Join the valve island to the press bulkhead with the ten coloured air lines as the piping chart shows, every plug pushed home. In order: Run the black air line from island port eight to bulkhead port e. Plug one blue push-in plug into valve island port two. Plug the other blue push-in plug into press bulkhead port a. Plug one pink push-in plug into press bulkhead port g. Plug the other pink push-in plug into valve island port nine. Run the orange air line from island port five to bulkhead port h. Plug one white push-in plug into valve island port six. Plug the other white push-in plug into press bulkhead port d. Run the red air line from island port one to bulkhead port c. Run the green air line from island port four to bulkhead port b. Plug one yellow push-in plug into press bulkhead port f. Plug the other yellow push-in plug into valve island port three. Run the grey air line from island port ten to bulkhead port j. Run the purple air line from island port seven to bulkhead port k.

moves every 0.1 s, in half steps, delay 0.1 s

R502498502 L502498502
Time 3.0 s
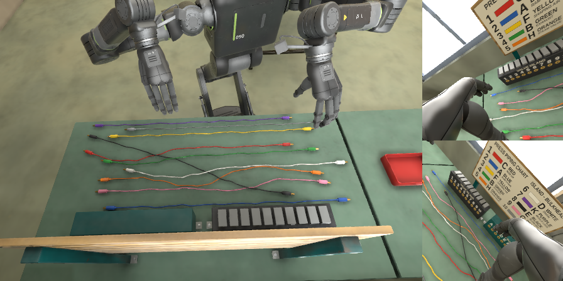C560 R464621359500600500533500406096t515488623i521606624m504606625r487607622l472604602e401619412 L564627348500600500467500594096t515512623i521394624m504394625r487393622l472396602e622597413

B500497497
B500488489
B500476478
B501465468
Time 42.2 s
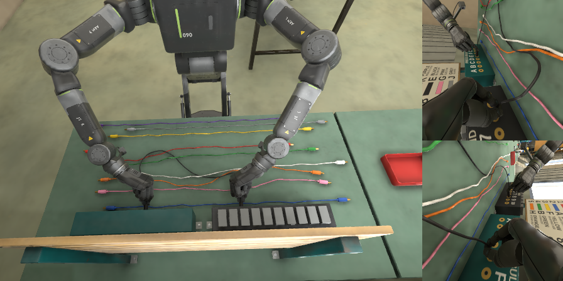C560 R436689296505570429600498505000t522543624i524552626m507544565r490540558l479540553e383608382 L519689299499570429600502501000t522460625i524449626m507456567r490460559l479460553e576608383

R501500516t496511496 L499504516t495486496i495512495r500499499l500499499
Rm500501499r499501499l500501499 Lm500499498r499499499l500499499
R502496508l500501499 Lt496490497i496510496
R502494508t499511496i501487495r499502499 Lt498493498i499508497m500499501r499498500l500500501
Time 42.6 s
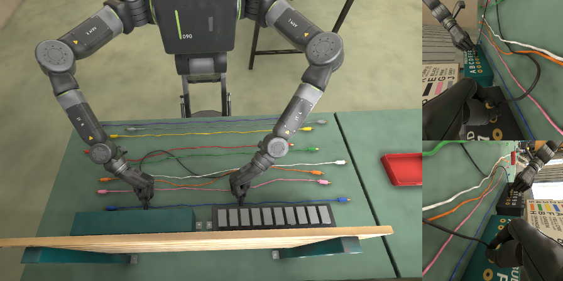C560 R436690298505570428600498505000t517541624i517552626m507545563r490541557l478541551e380608384 L519690300500570428600502501000t517458625i518447626m507456563r490459557l478459551e579610385

L500496506m500500503r500499501
Ri502488496 Lt499493498r500500502
Rt499507498i501494498m500500502r500499502l500499501 L500496504t499497498i501505498m500501504r500501502l500500502
R502494504t499497499i500504500m500499506r500499503l501498505 L500494502t499506499i500497499m500501506r500503504l500501503
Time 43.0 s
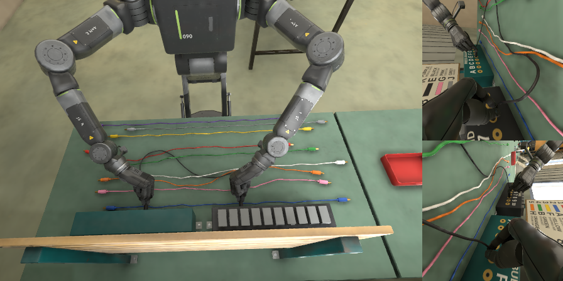C560 R436690298505570428600498505000t516541625i517552626m507545563r490543556l478542551e380608384 L519690300499569428600502501000t516458625i516446626m507456566r490458558l478459553e580610385

Rt499490500i499512500m500497509r500498508l500499506 Lt499511499i499491499m499500506r500501507
Rt499489500i498515501m500499508r500499505l501499507 Lt498511499i498490499m499500506l501501505
Rt499491500i498513499m499500506 Lt499509500m500500502l501501504
R500498502t499496500i499504499m500500502r500500502l501499503 Lt499504500m500500502r500500502l501501503
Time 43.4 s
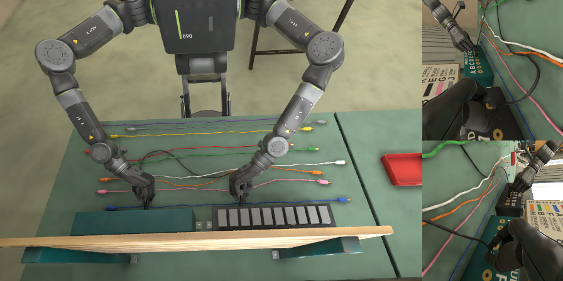C560 R436689298505569428600498505004t515533625i516560626m507542571r490541563l478540557e380608384 L518689300499569428600502501004t515467624i516439625m506456573r490460564l478460556e579609385

Rt500499500i500499499m500501501 Lt500501500
Rt500501500r500500502 Li500500501l500500501
Rr500500502 L500498502
hold
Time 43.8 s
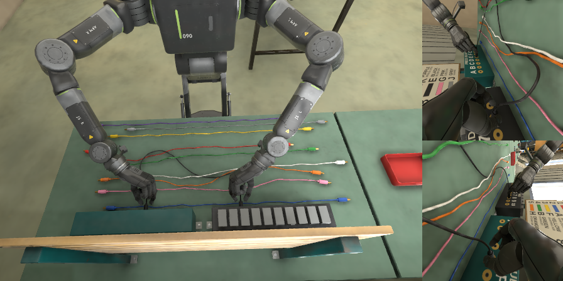C560 R436690298505570428600498505010t515529625i515564625m507544574r490540565l479539560e380608384 L518690300499570428600502501009t515471624i515436625m506456574r490460566l479461559e579609385

R502498502
hold
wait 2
R500492504500502500500 L500492504500498500500
R500484508500504500500 L500484508500496500500
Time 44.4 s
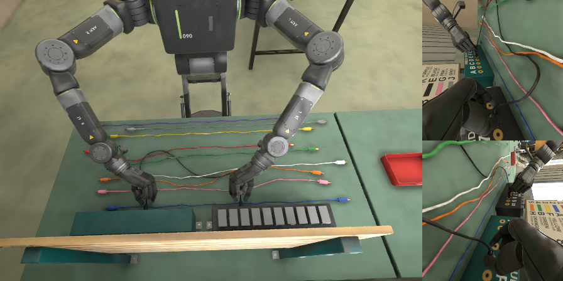C560 R437689298504570428600498504009t515530624i515564625m507544574r490540566l479539560e380608384 L518689300500570428600502502009t515471624i515436626m506456574r490460566l479461560e579609385

R500476510500508500500 L504474510500492500500
R498470510500512500500 L512472510498486500500
R492470510500518500500 L528472511500478500500
R488476508500522500500 L542478509500474500500
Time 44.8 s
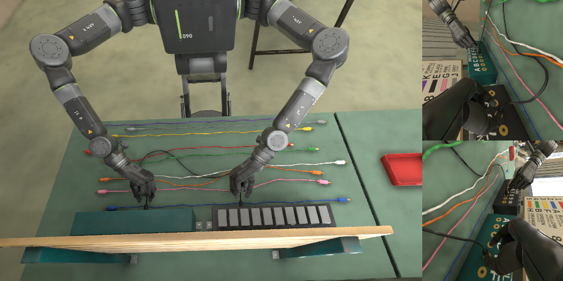C560 R436685300500570428600498498009t515530624i515564625m507544574r490540566l479539560e378606386 L520685302505569428600502509009t515471624i515436626m506456574r490460566l479461560e583608387

R482484503500526500500 L558484504500468500500
R478492501500530500500 L572494502500464500500
R474496499500532500500 L580498501500462500500
R472498497500532500500 L580498499498464500500
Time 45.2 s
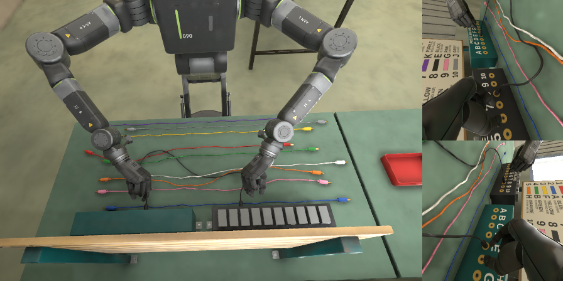C560 R430683300483570431597498475009t515530624i515564625m507544574r490540566l479539560e372609390 L536683303524570433593502536009t515471624i515436626m506456574r490460566l479461560e594616396

R470498497498532500500 L578498499498464500500
R470498497498534500500 L580498499500462500500
R470498497500534500500 L582498497500462500500
R472496495500532500500 L580498497500462500500
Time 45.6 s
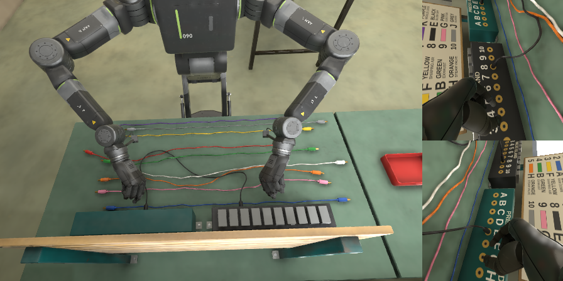C560 R424683299469570435589498455009t515530624i515564625m507544574r490540566l479539560e370614392 L551682303539570440583502556009t515471624i515436626m506456574r490460566l479461560e598620401

R472498495500532502500 L580498497500462500500
R472498495498532502500 L580498497500462500500e506502508
R472498497500532500500 L580498497500462498500e504500506
R472496495500532500500 L580498497500462498500e502502504
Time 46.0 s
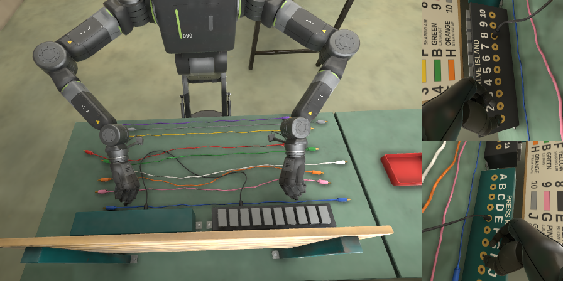C560 R418683298455570444577498436009t515530624i515564625m507544574r490540566l479539560e370617392 L569683302554570453564502577009t515471624i515436626m506456574r490460566l479461560e600622404

R472502495500532500500 L580502499500462500500e498506498
R472506495498532502500 L580506497500462500500
R472514497500534502500 L578514497500462500500
R472522495500532500500 L576522496498462500500
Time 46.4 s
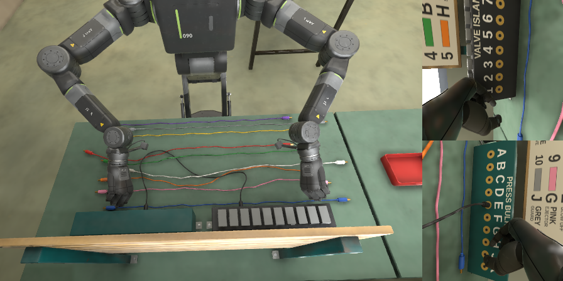C560 R411684297443569456559498420009t515530624i515564625m507544574r490540566l479539560e373619390 L586684302565570470541502591009t515471624i515436626m506456574r490460566l479461560e600622404

R472532495500532500500 L578532497498462498500
R472538495500532500500 L576538496500464498500
R474538495500528500500 L566536496500468500500
R478532495498524500500 L556530496500472500500e471514477
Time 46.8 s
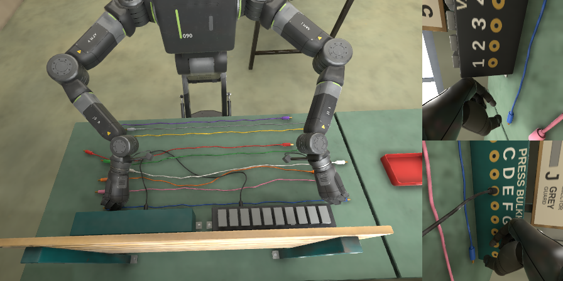C560 R405691296435570471539499408009t515530624i515564625m507544574r490540566l479539560e378624387 L603691302571570488515502599009t515471624i515436626m506456574r490460566l479461560e596627402

R484522497498518502500 L540522499500480498500
R490514502500512502500 L526510499500488498500
R494504502 L512504502500494500500
R498500502500502500500
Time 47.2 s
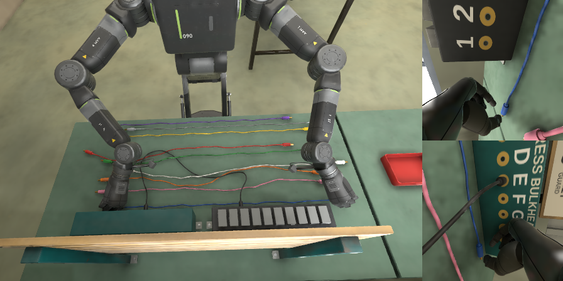C560 R402696296431569479528499404009t515530624i515564625m507544574r490540566l479539560e383628385 L611696301572570498501501600009t515471624i515436626m506456574r490460566l479461560e591630398

hold
R500498502
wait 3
R498496502 L496496500
hold
R498496502
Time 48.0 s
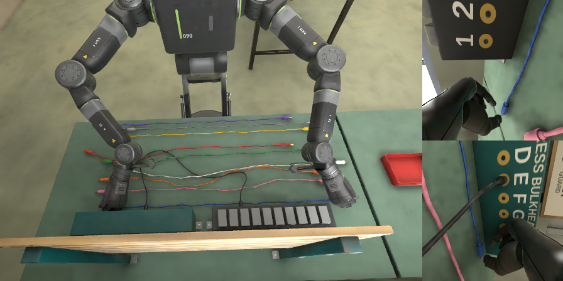C560 R402696296431569479528499404009t515530624i515564625m507544574r490540566l479539560e383628385 L611696301572570498501502600009t515471624i515436626m506456574r490460566l479461560e591630398

hold
hold
R498506502 L498506502498496500500
R496514504500498500500 L498514502498494500500
R498520504 L498518502
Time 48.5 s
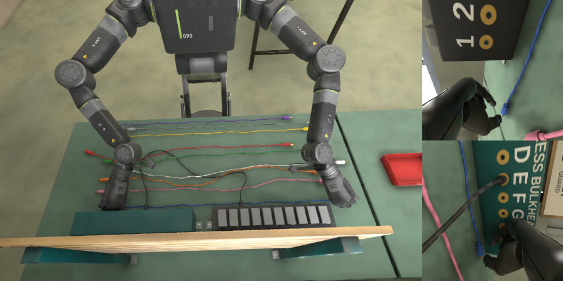C560 R402697296431569479528499404009t515530624i515564625m507544574r490540566l479539560e383629385 L611697301572570499500502600009t515471624i515436626m506456574r490460566l479461560e590631397

R498520502 L500518504
R500516502 L498514504
R500510502498500498500 L498510502
R500504502
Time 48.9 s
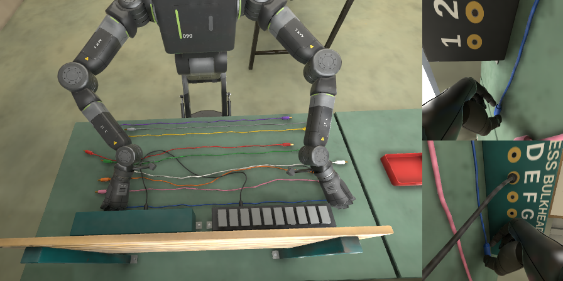C560 R401701296431569478529499404009t515530624i515564625m507544574r490540566l479539560e383631385 L610701301572570499499502600009t515471624i515436626m506456574r490460566l479461560e589633397

Rt500503500i500497500 L500502502t500497500i500504500
R500500502t500505500i500495500 Lt500495500i500507500
Rt500505500
Rt501505500i501495500 L500500502t501495500i501508499
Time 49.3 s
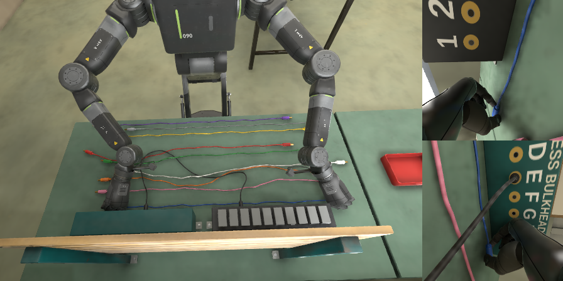C560 R401701296432570478529498404006t515532625i515562625m507544574r490540566l479539560e383631386 L610701301572570499499502600006t514469624i515439626m506456574r490460566l479461560e588633396

Rt501502499i500497499 Lt501499500i501505499
Rt501508497i501492497m500500499r500500499l500500499 Lt501493498i502510497m500500499r500500498l500500499
Rt502513495i502487495m500500497r500500497l500500497 Lt502486495i503516494m500500497r500500497l501500497
Rt502511497i502490497l501500497 Lt502482493i503519492
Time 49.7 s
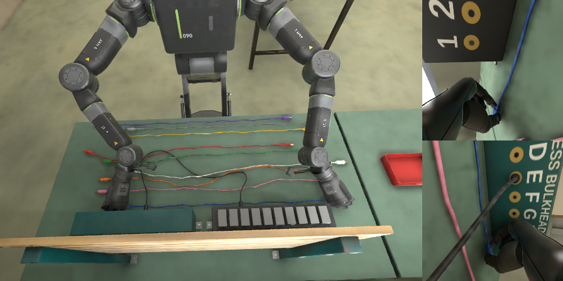C560 R401702296432570478529498404003t514534624i516559625m507544574r490540566l479539560e384631386 L610701301572570499499503600003t514467625i516442626m506456574r490460566l478461559e588633396

Rt501507498i501494498m500500497r500500497 Lt502483494m500500497r500500497l501499497
Rm500500497r500500497l501501497 Lt502483494i503519492m500500497r500500497l501500497
R500496502t501510497i501492497m500500497 L500498504t503478492i505524490m500500497l500500498
R500492502t502510497i502491497m500500497r500500497 L498492504t503476491i505525489m500500497r500500497l500500498
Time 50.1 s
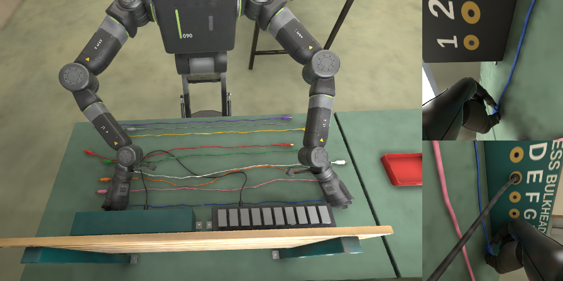C560 R401702296432570478529498404002t514534624i516559625m507544570r490540561l479540556e384631386 L610701301572570499499503600001t514466624i516443626m506456570r490460562l479461555e588633396

R502482502500498500500m500500497r500501497l500500498 L498482504500502500500m500500497l500500498
R504470502500494500500i501491497m500500497l500500498e490480500 L496470504500506500500t502482494i503518493m500500497r500499497l500499498
R508462504500490500500e484474503 L494462504500512500500t502488497i502512496m500500497r500499497l500499498
R510456504500484500500m500500497r500501498l500501498e480472505 L492456506500520500500m500500497
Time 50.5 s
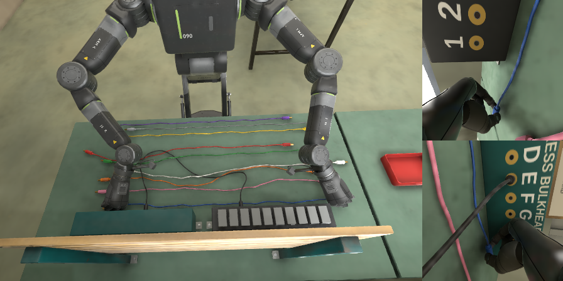C560 R402698296432570476532498405002t514534624i516559625m507544566r490541558l479540553e381628386 L610698301572570497502502600002t514466624i516443626m506456567r490460559l479460553e592631398

R516454505500478500500 L490454506500528500500m500500497r500499498l500499499
R520452505500472500500 L488454506500532500500l500499499
R524456507500470500500m500501499r500501499l500501499 L486456508500536500500t502487496i503514495m500499498r500499499
R526460507500468500500 L484458507500538500500t501488496i502512496r500498499
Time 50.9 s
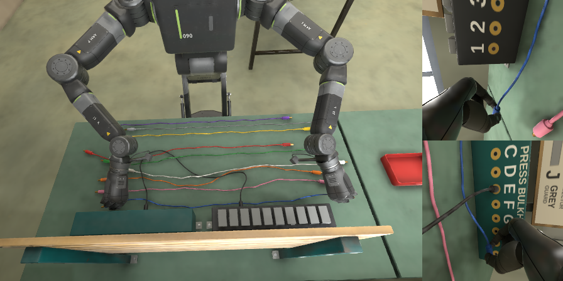C560 R406688296437569465547498412002t514534624i516559625m507544564r490542557l478541551e375622389 L607689302570570483522502598002t515466625i516443626m506456563r490459556l478459551e600625405

R534466507500468500500 L480466507500538500500t502485495i502515494
R544474505500468500500 L474474505500538500500t501488496i501513495e521474523
R556482506500466500500 L468482505500540500500t502488496e517474519
R566492506500466498500 L462490505500540500500i502512496
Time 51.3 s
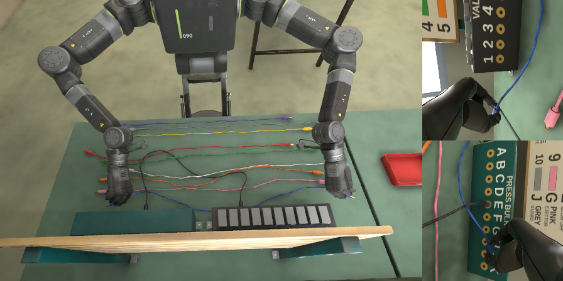C560 R413683297445569453564498423003t514534624i516559625m507545563r490542556l478542551e373619391 L603683302564569466545502589002t515466624i516443626m506455562r490457556l478459551e604621410

R570496506500468498500 L458496507500540500500t502485495i502514495
R572496506500468500500 L458496505500538500500t502487496i502512496r499500500
R572496506500466500500e519488483 L458498505500538502500t502488496
R572496506500466500500e521486481 L456498505500540502500
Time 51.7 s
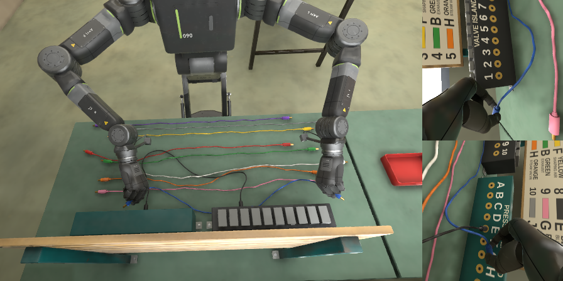C560 R428682297458569441580498441003t514534624i516559625m507545563r490542556l478542551e375619389 L595682302552569450568502573002t515466624i516443626m506455562r490457556l478459551e607617412

R570496506500468500500e523488481 L456496505500540500500t502487496i502514495
R570498506500468498500e525490481 L458496505500538500500t502488497i502512496
R570498506500466498500 L460496505500538500500t502486496i503515495
R570502508500466500500t503512497i502490497 L460498509500538500500t502488497i502512496e467456465
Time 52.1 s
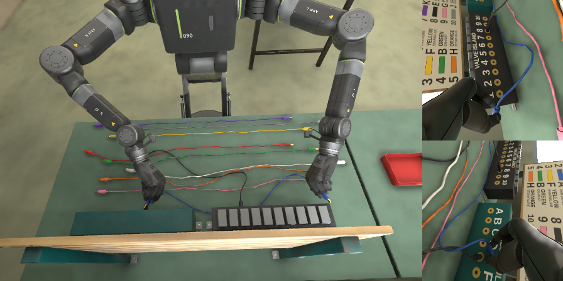C560 R444681298473569433592498461003t514534624i516559625m507545563r490542556l478542551e379616385 L585682302535569437586502550003t515466624i516443626m506455562r490457556l478459551e604605407

R572500510500468500500 L460500511502538500500e477480475
R572500510500468498500t502511497i501491498 L460502511502538500500e481496477
R568500508500468498500i501491497 L460504507502538500500t502487496e481508481
R558508504500472500500t503512496i501490496 L464508503500534500500e485518483
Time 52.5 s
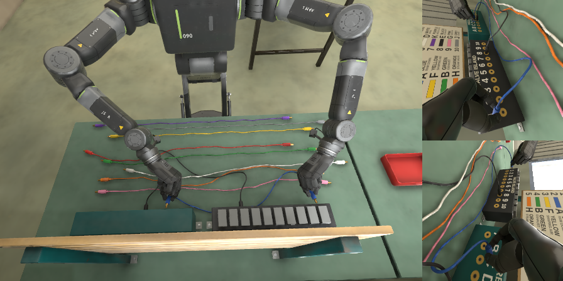C560 R460682299490569429599498484002t514535624i516559625m507545563r490542556l478542551e386613380 L576682303517569430597502525003t515467625i516443626m506455562r490457556l478459551e598600401

R546512502500478500500t503510497i501491497 L472514501500528500500e485526481
R530516499500482500500 L482518497500520500500e485530481
R516516497500488500500 L488516496500514500500e486526488
R504516498500494498500 L494514498e490524488
